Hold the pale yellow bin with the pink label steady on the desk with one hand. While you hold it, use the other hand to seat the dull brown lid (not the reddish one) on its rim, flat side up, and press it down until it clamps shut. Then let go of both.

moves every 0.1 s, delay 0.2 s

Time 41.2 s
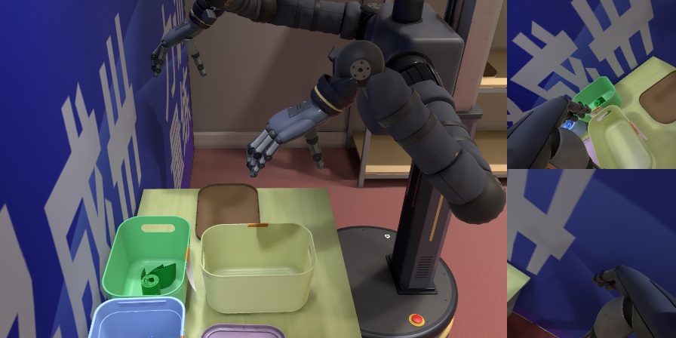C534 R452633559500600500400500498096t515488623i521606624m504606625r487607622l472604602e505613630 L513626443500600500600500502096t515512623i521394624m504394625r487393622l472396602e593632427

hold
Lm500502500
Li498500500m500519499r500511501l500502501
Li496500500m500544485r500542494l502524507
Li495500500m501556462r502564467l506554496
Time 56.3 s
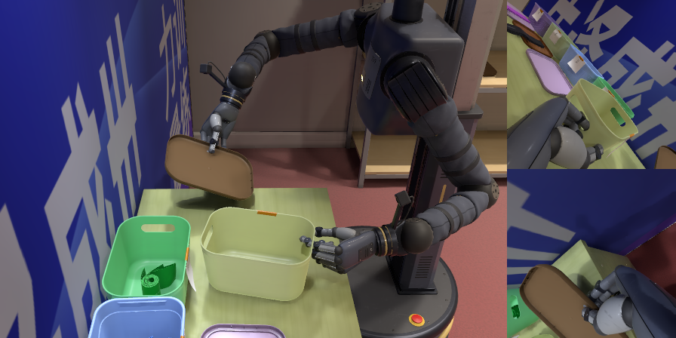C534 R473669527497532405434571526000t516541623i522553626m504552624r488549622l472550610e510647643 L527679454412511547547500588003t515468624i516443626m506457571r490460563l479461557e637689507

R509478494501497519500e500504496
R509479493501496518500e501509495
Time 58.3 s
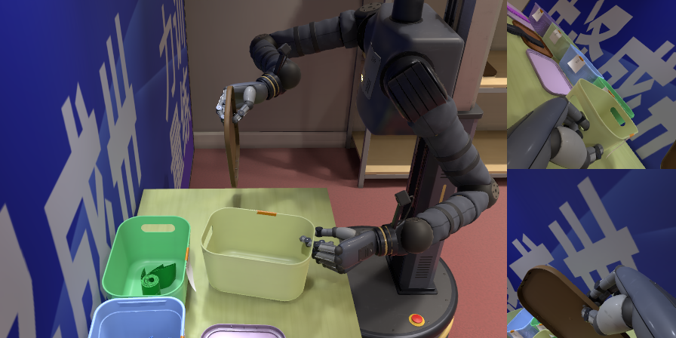C534 R489640511482531407404475510000t516540623i521553625m505552624r488549622l472550610e508646632 L527679454412511547547500588003t515468624i516443626m506457571r490460563l479461557e637689508

R510491483502494518500e497493490
R510493483502494518500
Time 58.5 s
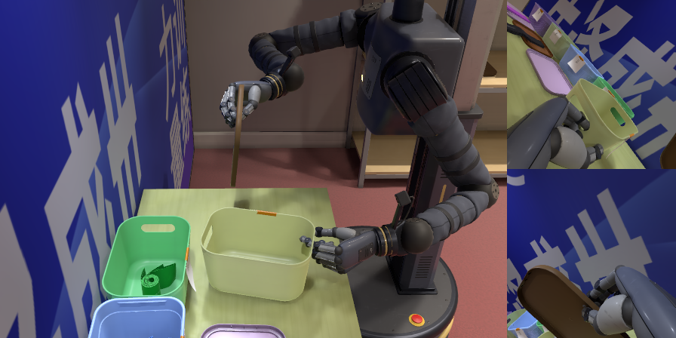C534 R490638508482531407406465506000t516540623i521553625m505552624r488549621l472550610e507645629 L527679454412511547547500588003t515468624i516443626m506457571r490460563l479461557e637689508

R510494482503494519500
R509495481503495518500
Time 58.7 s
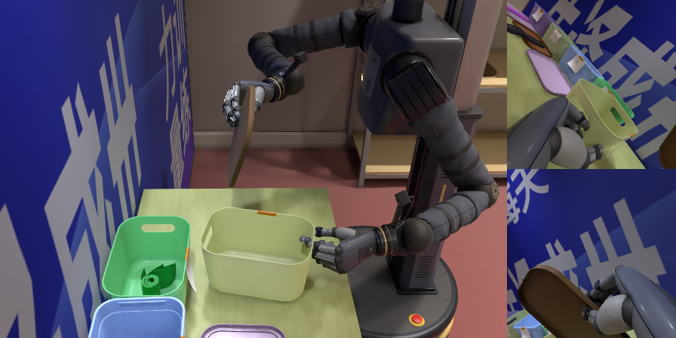C534 R493636505482531406412452501000t516540623i521553625m505552624r488549621l472550610e506643627 L527679454412511547547500588003t515468624i516443626m506457571r490460563l479461557e637689508

R509497481502495518500e499497487
R509498481502494518500e499496487
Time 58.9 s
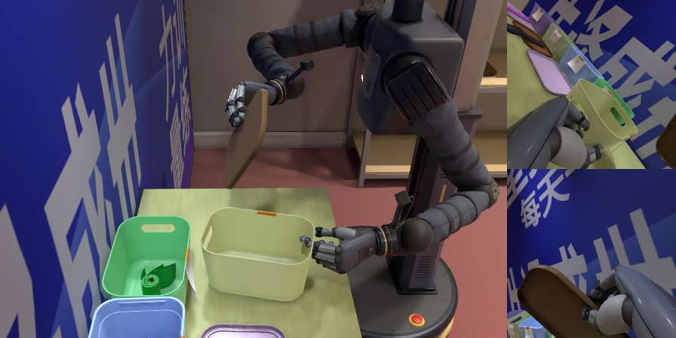C534 R494635500481531407420440496000t516540623i521553625m505552624r488549621l472550610e506643624 L527679454412511547547500588003t515468624i516443626m506457571r490460563l479461557e637689508

R508500481503494518500e500498487
R507501480503495518500e500498486
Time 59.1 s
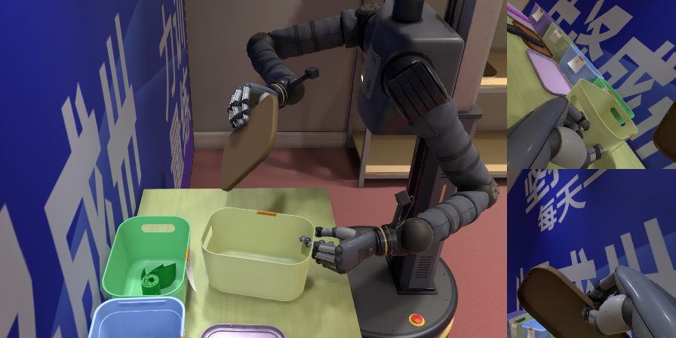C534 R496635496481530406429430492000t516540623i521553625m505552624r488549621l472550610e506642621 L527679454412511547547500588003t515468624i516443626m506457571r490460563l479461557e637689508

R507503479502495518500e501500484
R507505479502494518500e502503485
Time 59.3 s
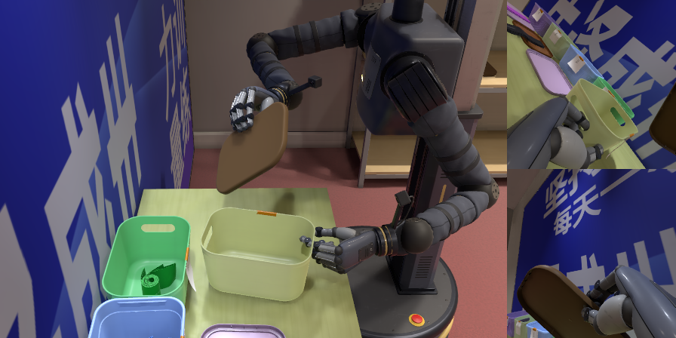C534 R498635491481530406440421487000t516540623i521553625m505552624r488549621l472550610e506641618 L527679454412511547547500588003t515468624i516443626m506457571r490460563l479461557e637689508

R507508479503494518500e503507486
R507510478503494518500e507519484
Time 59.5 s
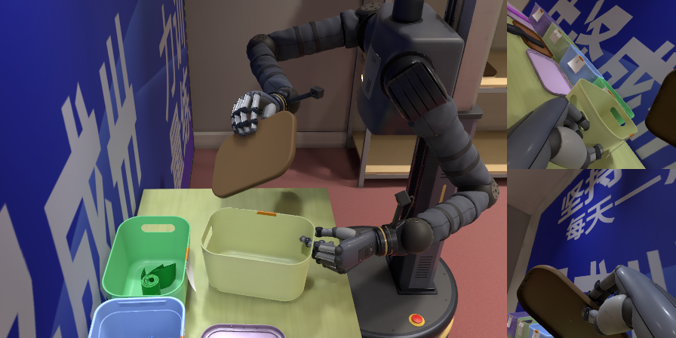C534 R499636487481529406452414483000t516540623i521553625m505552624r488549621l472550610e506642615 L527679454412511547547500588003t515468624i516443626m506457571r490460563l479461557e637689508

R507513477502495518500e511529483
R506515477502495518500e512527482
